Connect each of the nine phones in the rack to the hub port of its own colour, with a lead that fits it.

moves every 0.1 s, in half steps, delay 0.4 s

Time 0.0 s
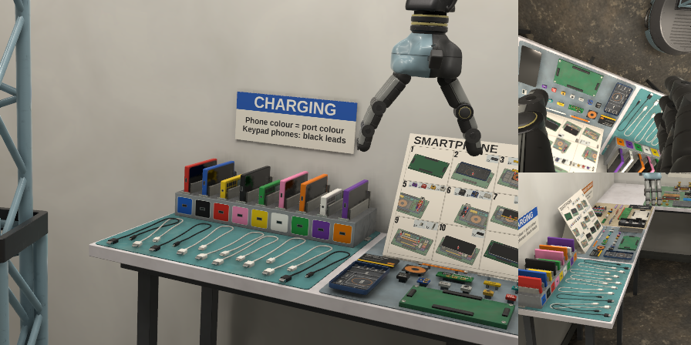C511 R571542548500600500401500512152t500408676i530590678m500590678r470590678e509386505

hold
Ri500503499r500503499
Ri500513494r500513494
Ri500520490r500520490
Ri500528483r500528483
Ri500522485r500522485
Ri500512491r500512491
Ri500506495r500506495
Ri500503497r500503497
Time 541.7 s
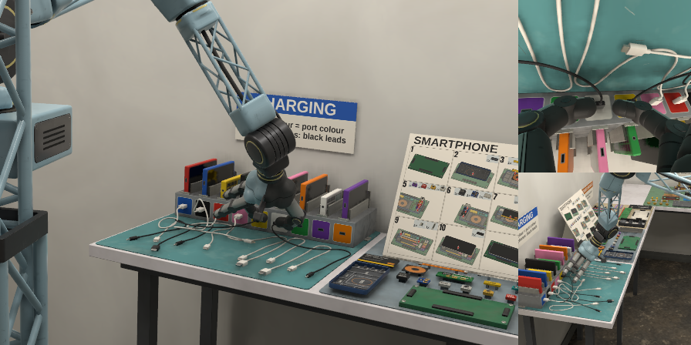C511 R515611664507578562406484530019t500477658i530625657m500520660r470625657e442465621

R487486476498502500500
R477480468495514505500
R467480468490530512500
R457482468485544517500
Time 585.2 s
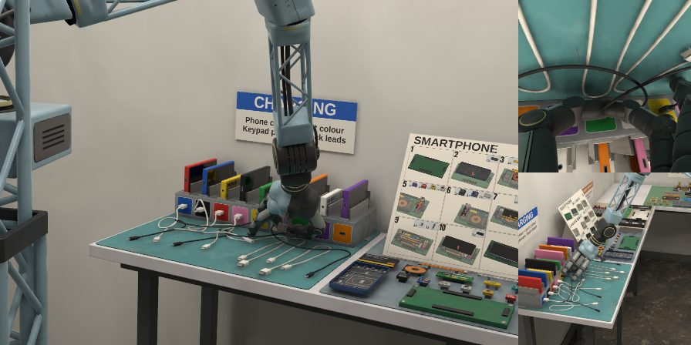C511 R529617662507578562406484531000t500488655i530595676m500506658r470596676e502464566

R497496513t500493502i500523486m500510501r500522487
R494498509t500491502i500520487m500514502r500519488
R495498507t500490503i500517487m500514502r500516489
R495498503t500491503i500510492m500508501r500511492
R498496498t500493503m500502501r500507494
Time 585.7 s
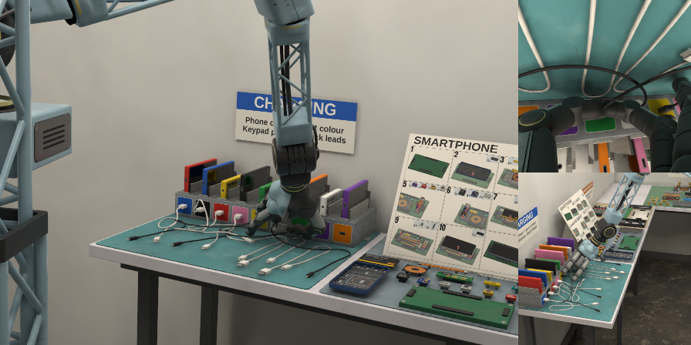C511 R528617662507578562406484531000t500486655i530607670m500508658r470606670e501464566

R496492493r500503497
R497486486t500499501m500499500r500502498
R496480480t500502500r500505496
R498478480t500503499
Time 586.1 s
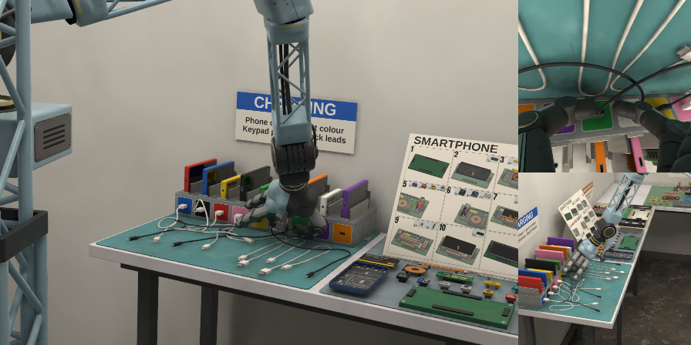C511 R528617663507578562406484530020t500477658i530623658m500520660r470623658e501463567

R499482484t500503499r500502498
R498490492
hold
R498500500
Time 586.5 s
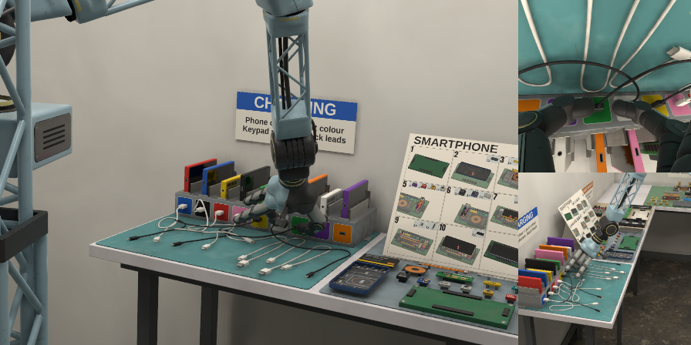C511 R527613659507578562406484530020t500476658i530625657m500520660r470625657e500459564

hold
R499498496
R496492489
R491486477498502502500
R487482466496510509500
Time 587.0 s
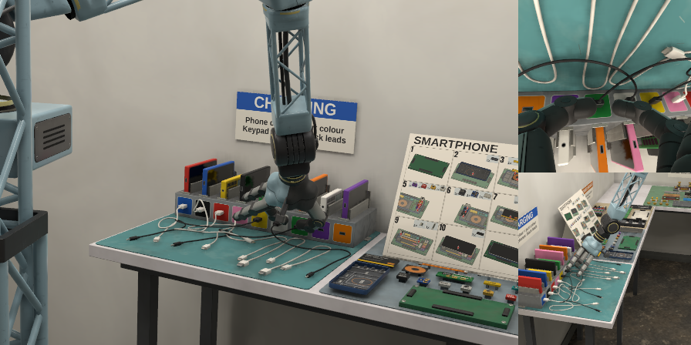C511 R527611658507578562406484530019t500478658i530625657m500520660r470625657e500457563

R483482459492520518500
R480482455487534527500
R478482454485544534500
R476486456481550537500
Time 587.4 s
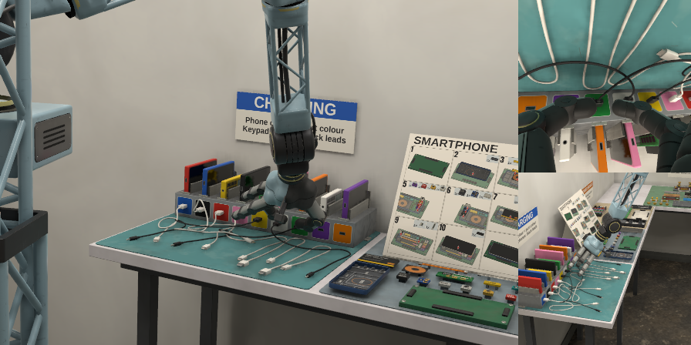C511 R526609655507579561407483531019t500478658i530625657m500520660r470625657e500453560

R476490456479552535500
R476490462478554533500
R474492465478556533500
R478492464478558529500
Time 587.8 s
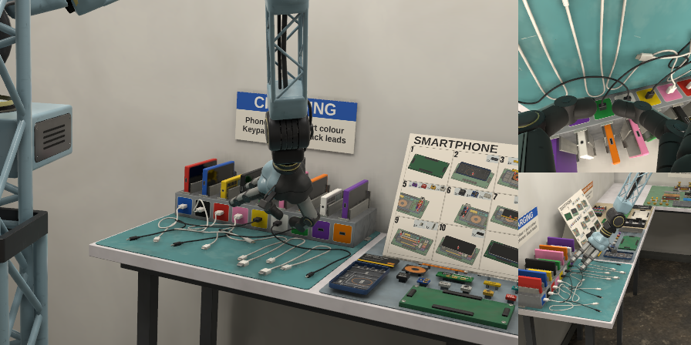C511 R521606645505585552424469558019t500478658i530625657m500520660r470625657e503450547

R482494465477560527500
R479494470476560523500
R479496470476560521500
R482496471473562518500
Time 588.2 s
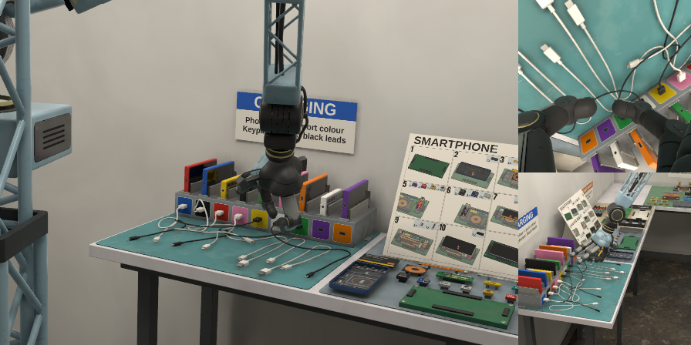C511 R516604636501593537464466587019t500478658i530625657m500520660r470625657e501445546

R482496473473564516500
R482496475474564514500
R484496475473564510500
R485498477471564506500
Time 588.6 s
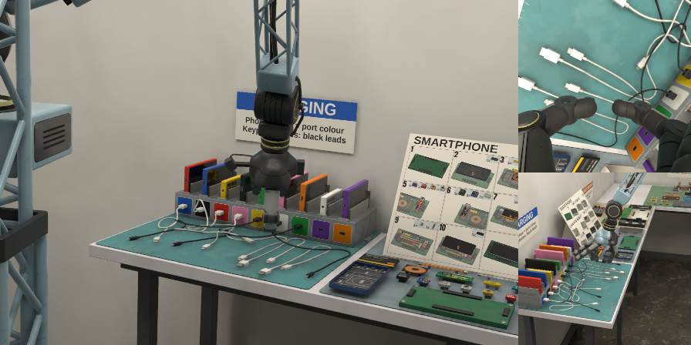C511 R512603628498598521512480597019t500478658i530625657m500520660r470625657e494439554

R484500481470564504500
R484500481471564500500e459502560
R486500481471564498500
R488502482468564494500
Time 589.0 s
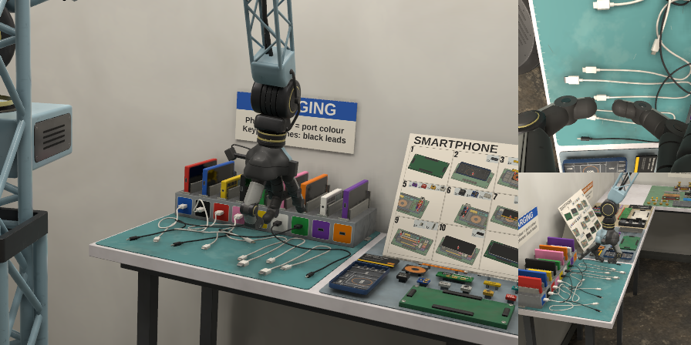C511 R508602622494600503559501581019t500478658i530625657m500520660r470625657e485436566

R489504486468564493500
R489506486467562489500
R489508486468562484500
R490512490468562482500
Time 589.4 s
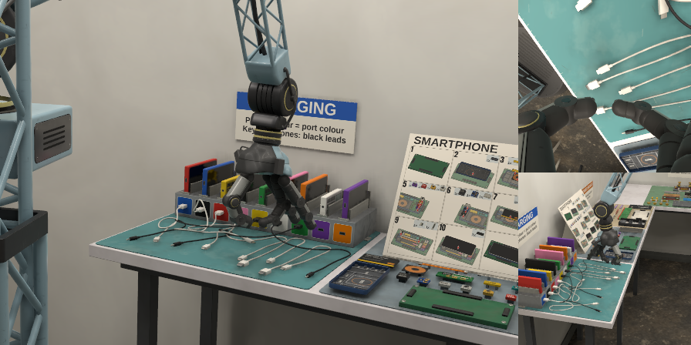C511 R505602617491599486590514541019t500478658i530625657m500520660r470625657e477437578

R490516492467560480500e465542565
R494520493470552482500
R497520495474542483500
R498522498483526487500
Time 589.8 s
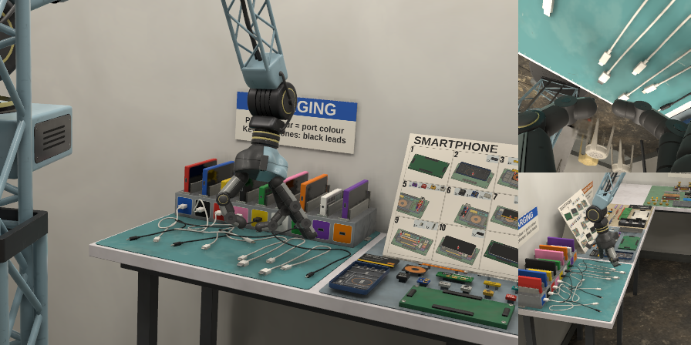C511 R503603614488595470599512497019t500478658i530625657m500520660r470625657e470441589

R498524498492512493500
R500516498
R500506498
hold
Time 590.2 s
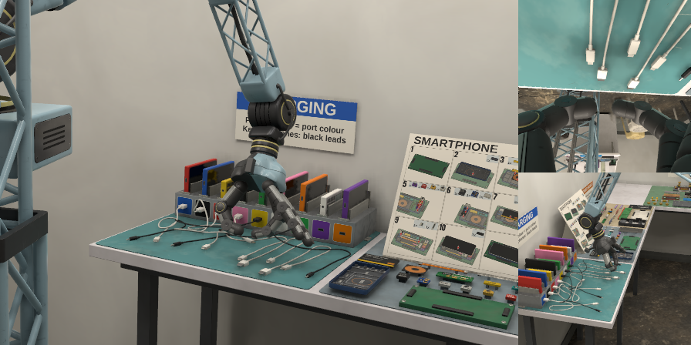C511 R501607612485588454589492455019t500478658i530625657m500520660r470625657e463452603

hold
R500506500
R500514500500498500500
R498524500
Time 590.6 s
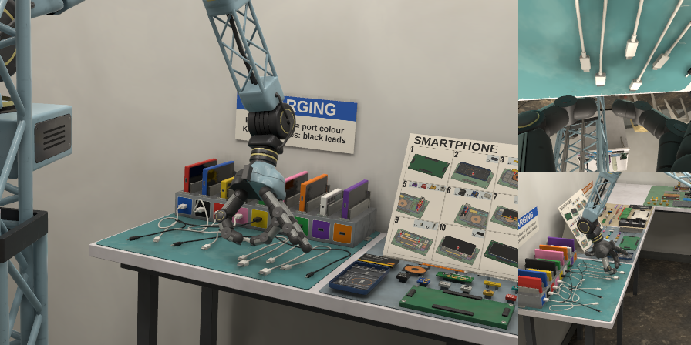C511 R501610612485587453587490453019t500478658i530625657m500520660r470625657e463454604

R498532500
R500534500
R500530500
R500524498
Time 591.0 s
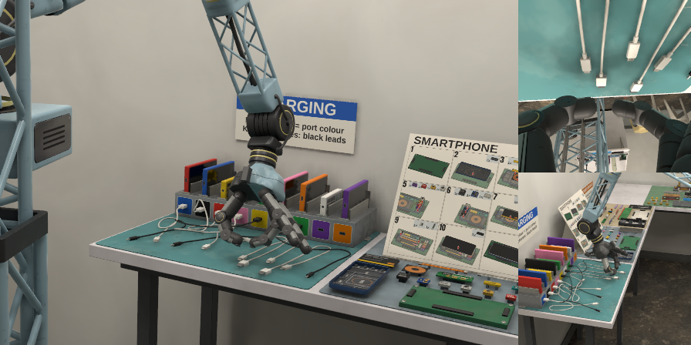C511 R501612612485587453588490453019t500478658i530625657m500520660r470625657e463455605

R500518500
R500510500
hold
hold
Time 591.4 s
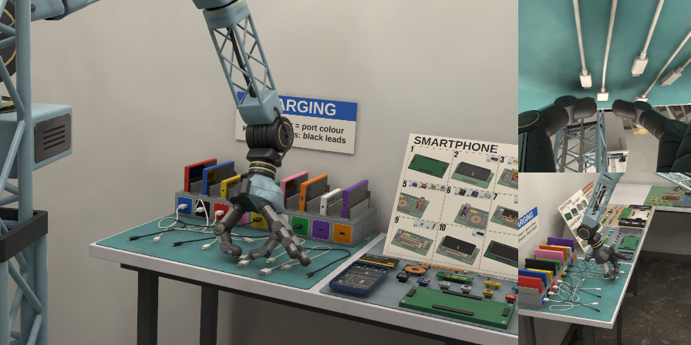C511 R501618612485587453588490454019t500478658i530625657m500520660r470625657e464460607

Rt500502501m500496500
R500500500t500503501m500495500
Rt500504501m500495500
Rt500504500m500495500
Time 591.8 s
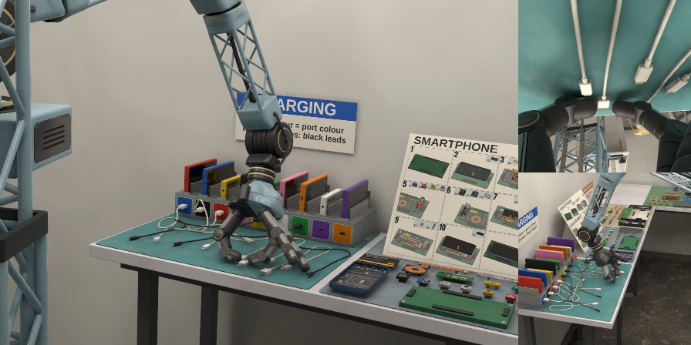C511 R501621612485587453588490454018t500478657i530625657m500520660r470625657e465462608

Rt500504500m500495500
Rt500499500m500499500
Rt500501498i500498502m500496497r500498502
Rt500504497i500494505m500491495r500493506
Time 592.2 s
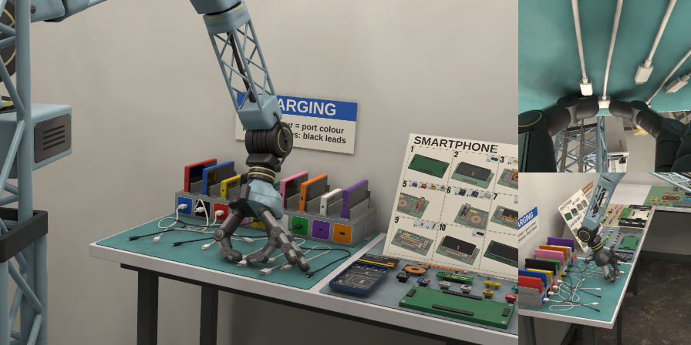C511 R501621612485587453588490454009t500482658i530625657m500514660r470625657e465462608

Rt500506496i500493506m500489493
Rt500504498i500493506m500493496r500492506
Ri500492506r500492506
Rr500492506
Rt500505498i500492506m500492496r500492505
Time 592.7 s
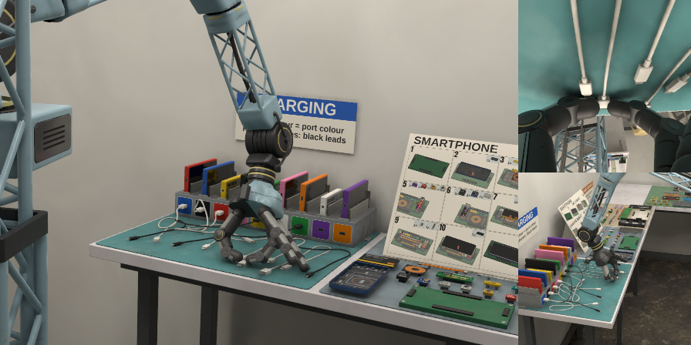C511 R501621612485587453588490454009t500481658i530621660m500513660r470621660e465462608

Rt500505497i500492506m500491495r500492505
Rt500506497m500490495r500492505
Rm500489494r500492505
Rt500508496i500492506m500488494r500493504
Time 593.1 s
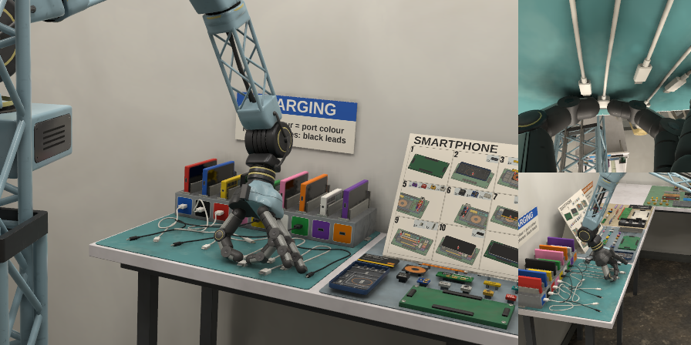C511 R501621612486587453588489454009t500481658i530618663m500513660r470613667e464462608

Rr500496502
R498496500
R498486500i500491506r500498501
R501474496
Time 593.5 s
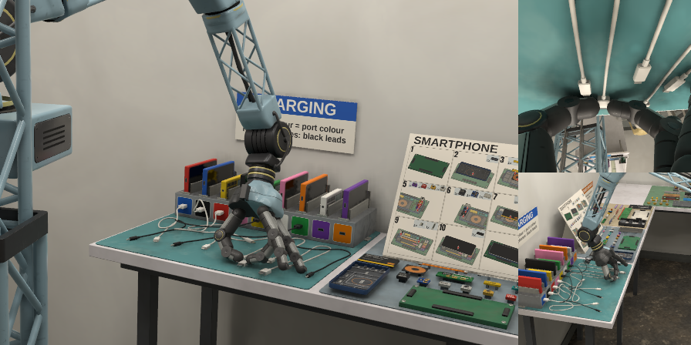C511 R501620612486587453588489454009t500481658i530617664m500513660r470602673e464462608

R508462490500502502500
R520462479500506500500t500506497i500495503m500492496r500498500e515472474
R532476469500510500500t500504498i500494503m500494497r500499500
R539490461500512502500i500495503r500499500
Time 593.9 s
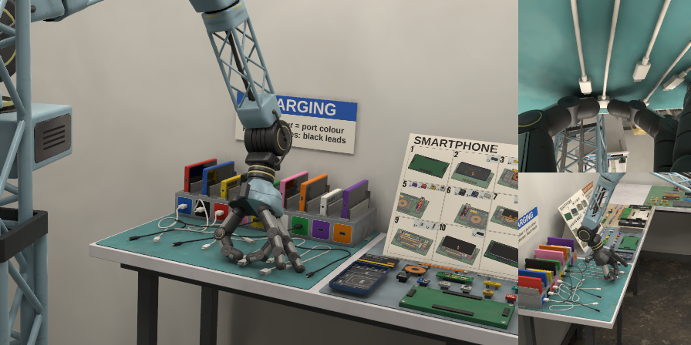C511 R501619612486587453588489454008t500482658i530610669m500513660r470598675e464459607

R538498459500512502500
R532504467500510502500i500497501r500501500
R522506477500506500500i500499500r500501499
R514504489
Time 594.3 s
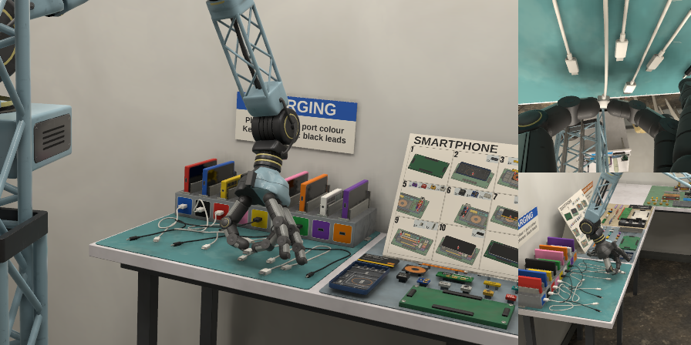C511 R506612607484587454585489449009t500482658i530603673m500513660r470596676e468455601

R505502497i500498501
hold
hold
hold
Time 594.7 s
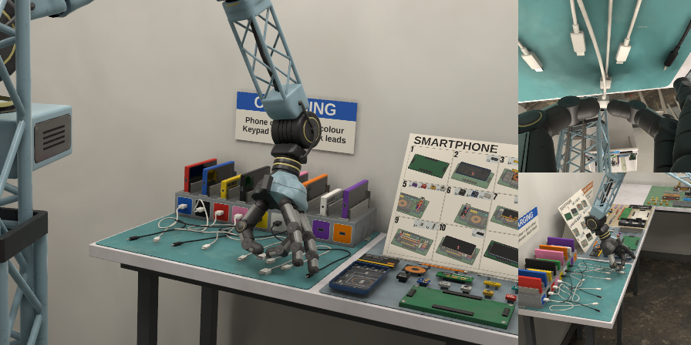C511 R512613601480587455582490444009t500482658i530600674m500513660r470597675e473456598

hold
hold
hold
Ri500508496r500508496
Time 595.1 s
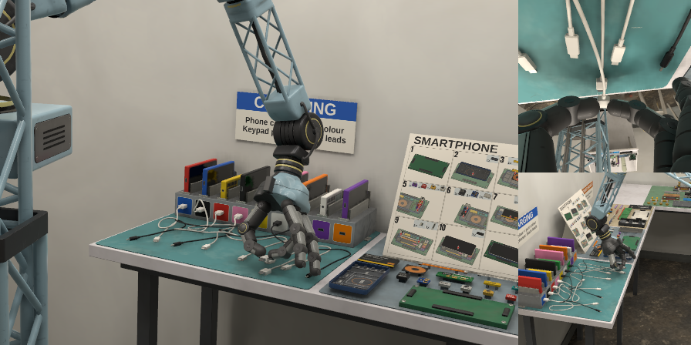C511 R512613601480587455582490444009t500482658i530599675m500513660r470597675e473456598

hold
Ri500507496r500508496
Ri500507495r500507496
Ri500507495r500507495
Ri500507495r500507495
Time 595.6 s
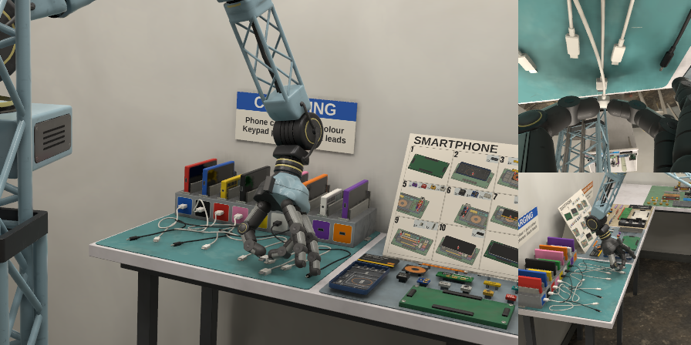C511 R512613601480587455582490444009t500482658i530602673m500513660r470601673e473456598

Ri500507495r500507495
Ri500507495r500507495
hold
hold
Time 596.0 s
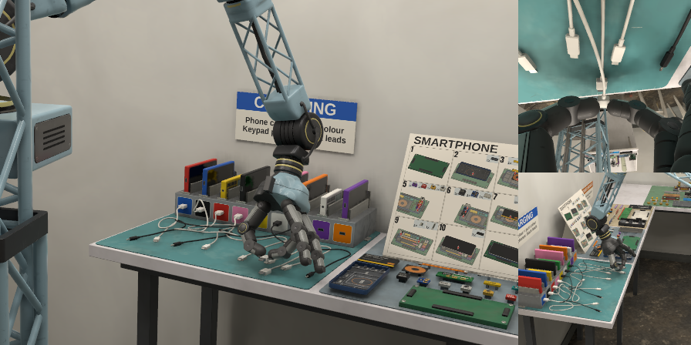C511 R512613601480587455582490444009t500482658i530611668m500513660r470609668e473456598

R500504500502502500500
R498508500
R498516498
R498520500502500498500
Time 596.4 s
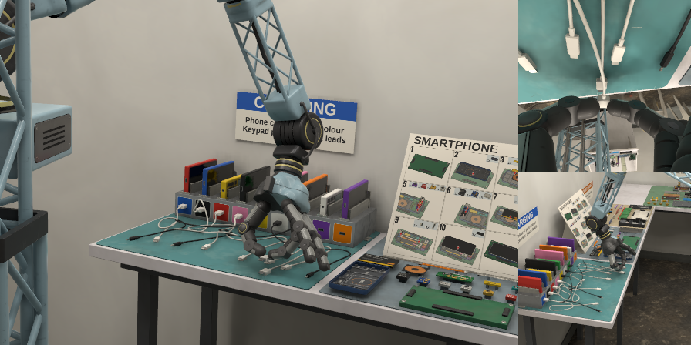C511 R512613601480587455582490444009t500482658i530618663m500513660r470617663e473456598

R500522500
R500518500
R500512500
hold
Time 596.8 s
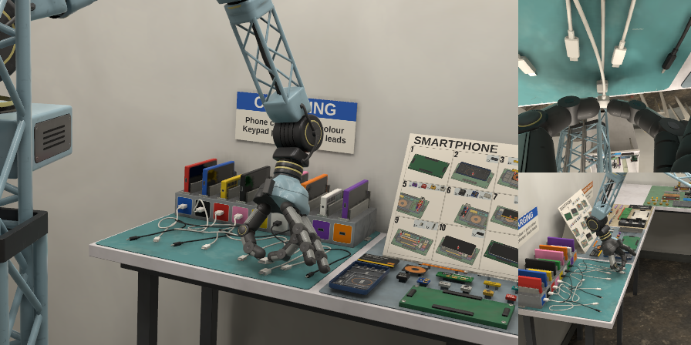C511 R512616601480588456582490443009t500482658i530618662m500513660r470617662e473458599

hold
hold
hold
Ri500507494r500504497
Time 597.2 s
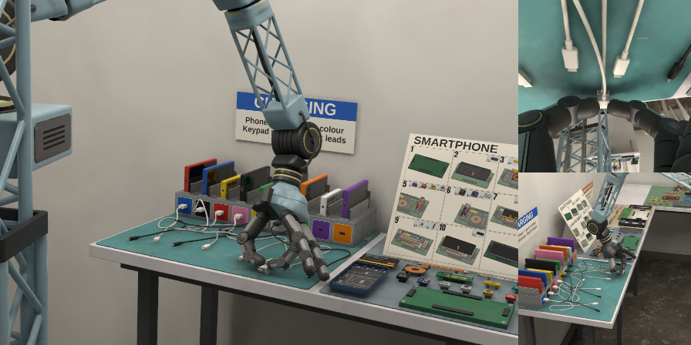C511 R512619601481588457582490443009t500482658i530618662m500513660r470617662e474460600

hold
Rt500502499i500502498m500496498r500501499
R500504498t500501500i500496504m500499500r500498502
R500508498498498500500t500499500i500495505m500501500r500497502
R500510500498496500500
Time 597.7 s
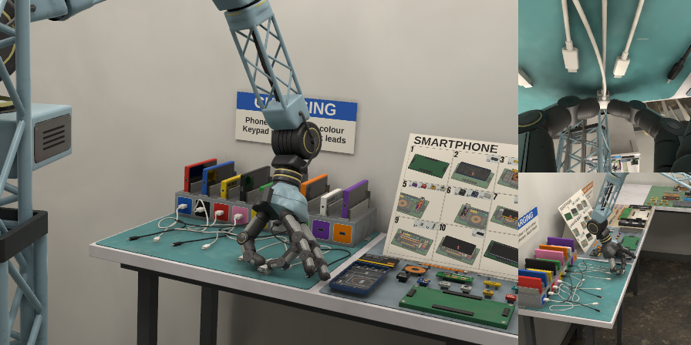C511 R512619601481588457582490443009t500482658i530623658m500513660r470620660e474460599

R500510500498496500500t500498500i500498501m500501500
R500506498498494502500i500499501m500501500
R500502498498492502500t500498500i500500499
R500500500498494500500
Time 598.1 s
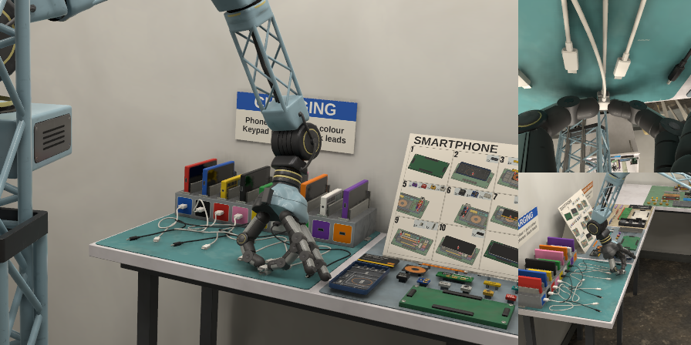C511 R512620601481588456582490444012t500480658i530620662m500515661r470617662e473461600

R500500500498496500500i500502498m500501499
Rt500499500i500502498
hold
Rm500499500
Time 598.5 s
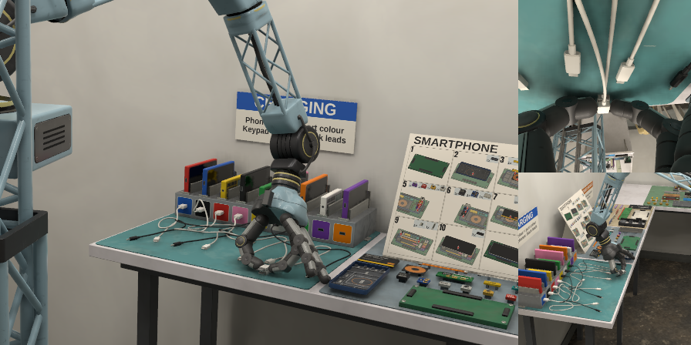C511 R512620601482587454585490448015t500479658i530618663m500517661r470617662e473462601

Rt500501500i500503497m500499500
hold
R500502500500498502500i500504496
R500502500502492502500t500501500
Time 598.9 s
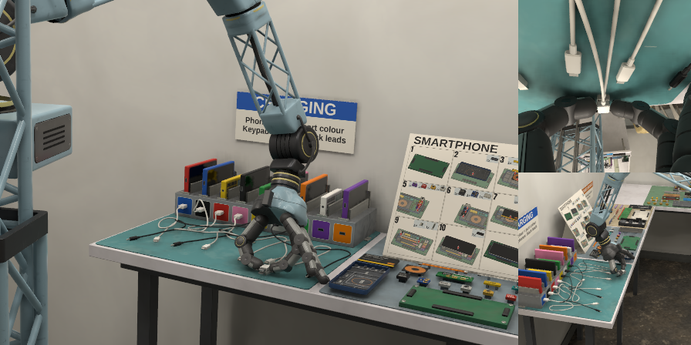C511 R512620601483587453585490449016t500478658i530616664m500517660r470617662e473462602

R498502500502486502500t500501500i500504495
R498502500500484502500i500505495
R498502500500486502500t500501500i500505494
R500502502500488502500i500506493m500500501
Ri500507492
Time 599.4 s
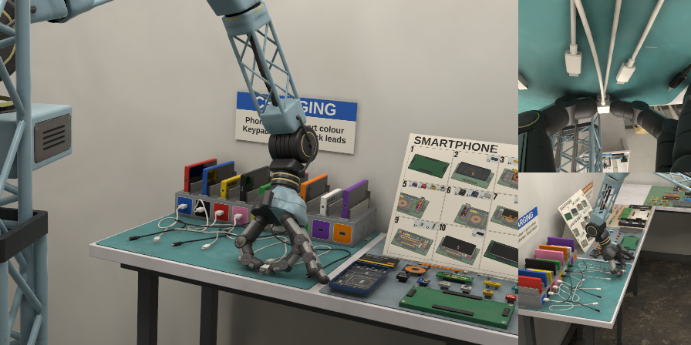C511 R512620601485587454587490452015t500479658i530616665m500517660r470617662e472462602

Ri500508490
Ri500499500
Ri500496504
Ri500496505
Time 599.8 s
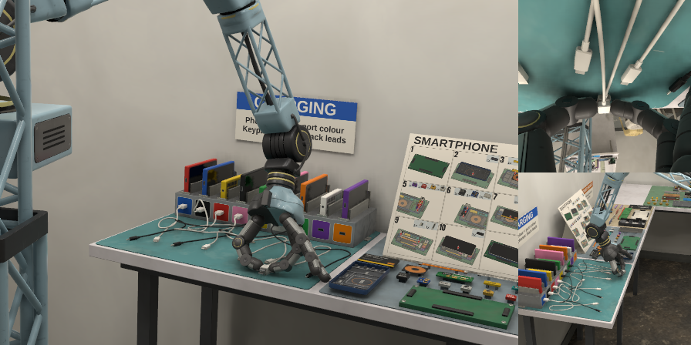C511 R512621601488587452591490460015t500479658i530619662m500517660r470617662e471461603

Rt500502500i500505497m500495498r500507495
Rt500505498i500500501m500491495r500501500
Rt500508496i500494505m500486492r500497503
Rt500510495i500492506m500484491r500492506
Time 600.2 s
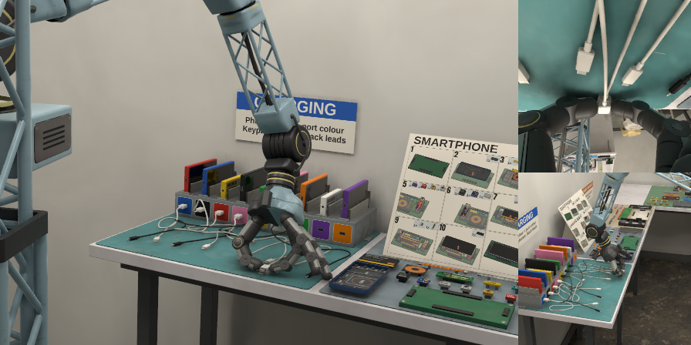C511 R512621601488587452591491460015t500480658i530619661m500517661r470617662e471461603

R500500498t500507497i500492506m500490495r500492506
Rt500507497i500492506m500489495r500492505
Ri500492506r500492505
Rt500508496m500488494r500492505
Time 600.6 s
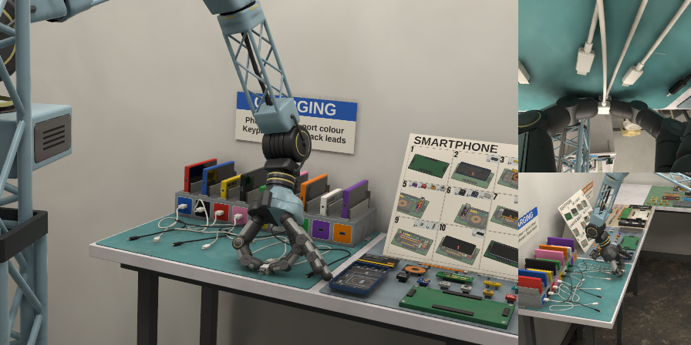C511 R512621601488587452591491460011t500481657i530619662m500515659r470618662e471461603

Rt500507496i500492506r500492505
Rt500507497m500489495r500492505
R498500500t500506497r500491504
R498498500m500490495r500492504
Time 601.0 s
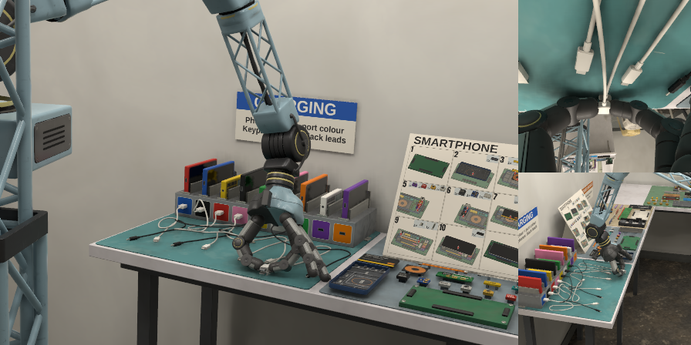C511 R512621601489587452591490460011t500481657i530616664m500515660r470608669e470461603

R500496500i500492506
R500492498
R500490498i500494504m500491495
R498488500
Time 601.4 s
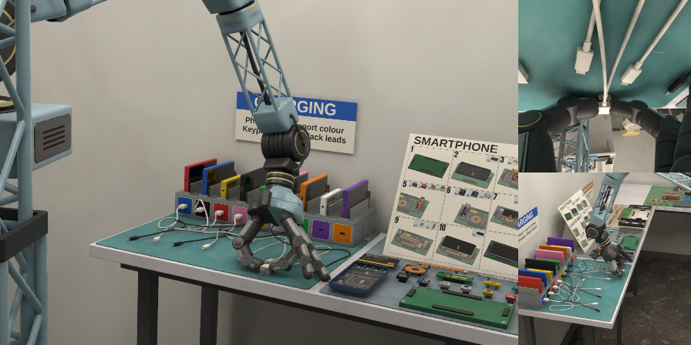C511 R512620601489587452591489461011t500481657i530615665m500515660r470598675e470461603

R498490500t500505498m500492496
R500494500t500504498i500496502
R500496500t500502499i500496502m500496498
R500498500r500502499
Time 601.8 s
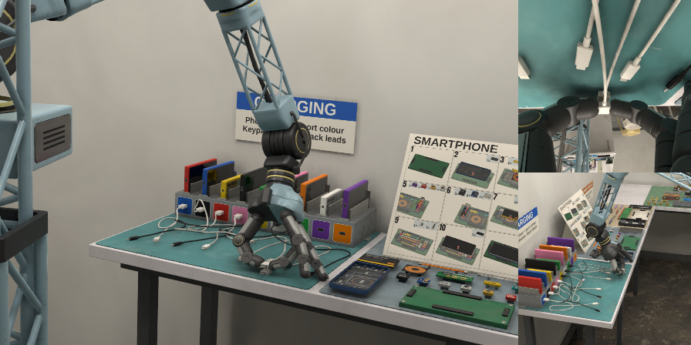C511 R512619601489587452591490460011t500481657i530610669m500515660r470594676e470459602

Ri500497501r500504498
Rm500495498
Rt500503499i500497502r500502499
R500498500t500505498i500497501m500491496r500502499
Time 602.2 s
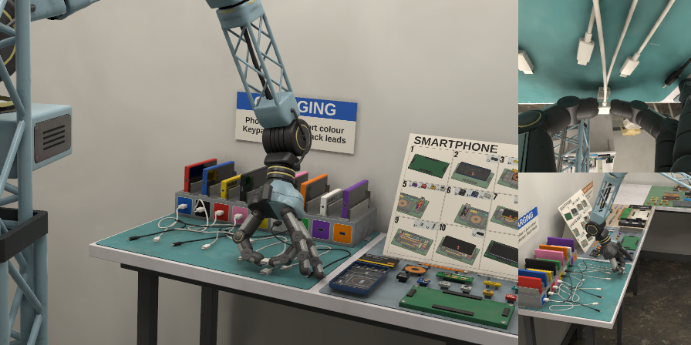C511 R512617601488587452591491460012t500481657i530604672m500516660r470594676e470459602

R500496500t500508496m500486493
R500492500t500511494i500497501m500482490r500500501e505492493
R500488500t500509495i500496502m500486492r500498501
R500484500r500496501
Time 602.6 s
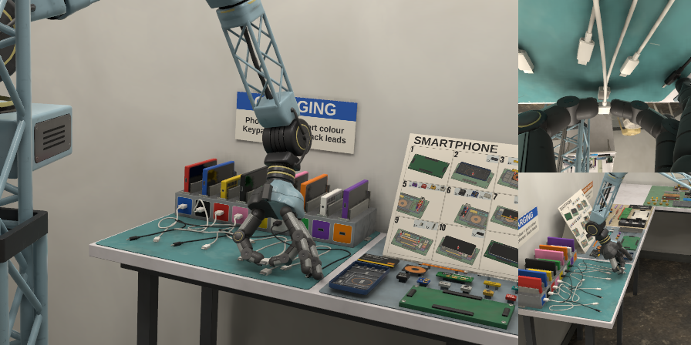C511 R512617601488587452591491460011t500481657i530601673m500516660r470598675e470458602

R498484500r500498501
R500484500i500498501r500499500
R500488500
R500494500
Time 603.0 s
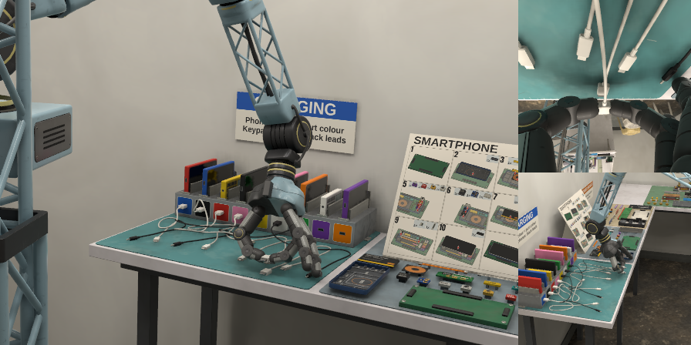C511 R512615601488587452591491460010t500482657i530597675m500515660r470596676e470456601

hold
R500498500
hold
hold
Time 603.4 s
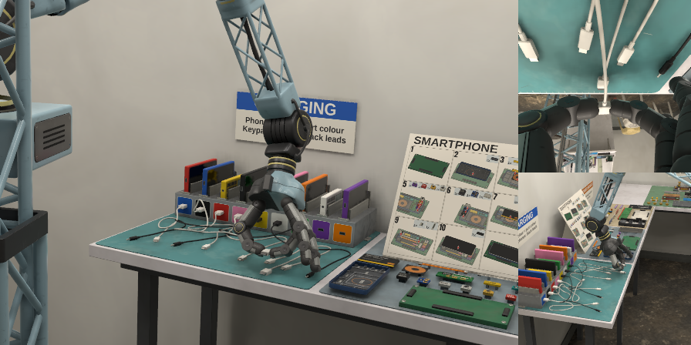C511 R512612601488587452591491460010t500482657i530595676m500515660r470595676e469455600

Ri500514492r500513493
Ri500519489r500519489
Ri500519489r500519489
Ri500517488r500516489
Ri500514489r500512491
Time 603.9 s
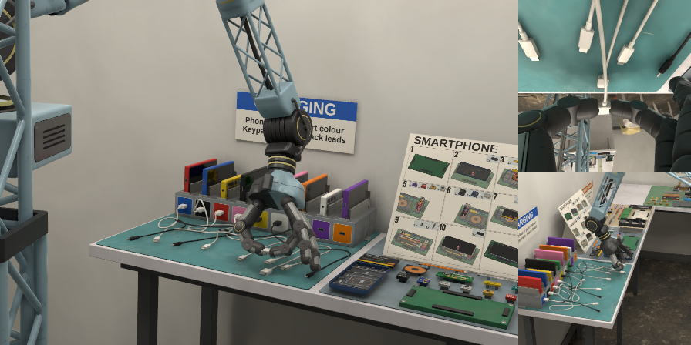C511 R512612601488587452591491460010t500482657i530595676m500515660r470595676e469454600

Rr500510491
hold
Ri500502498r500504497
hold
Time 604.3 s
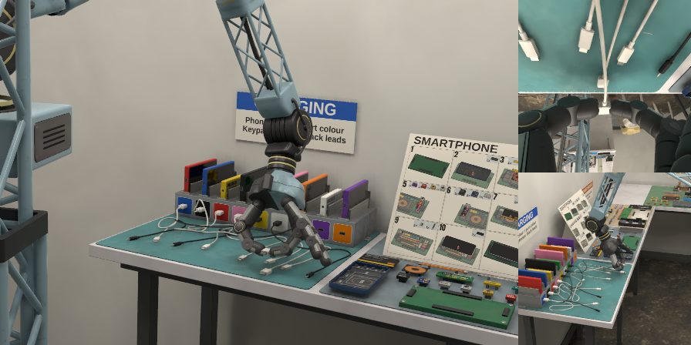C511 R512612601488587452591491460010t500482657i530621660m500515660r470620661e469454600

hold
R501488504
R504478509502496502500
R510472516507486505500
